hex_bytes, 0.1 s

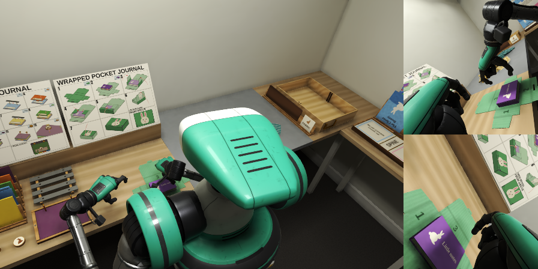R -57 998 817, 18 95 27, -68 -8 73, 44, tips 15 6 122, 15 86 120, 6 44 74, -10 41 66, -21 39 60. L -229 951 693, 31 81 49, -44 58 -69, 44, tips 16 -6 121, 15 -86 120, 6 -44 75, -10 -40 66, -21 -39 60. Base. Camera 1066, 7 67 74, 100 -10 0

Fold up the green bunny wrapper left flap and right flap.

7C17FF7F878B87177B9958017EB81E8008008008008008008008008008008008007F67DF841802807807ABC8018127F48007E57FD800800800800800800800800800800800800
